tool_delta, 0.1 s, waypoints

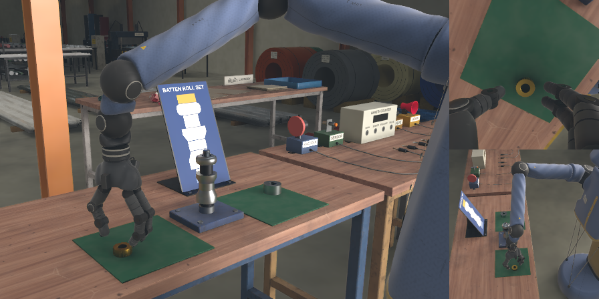R -238 454 972, 0 100 0, 92 0 -40, 70, tips 0 -47 176, 15 46 178, -15 45 178. Base. Camera 508, 0 25 97, 100 -1 0

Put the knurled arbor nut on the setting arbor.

R500500502500500501499t500502500i500498500m500498500 B500500500
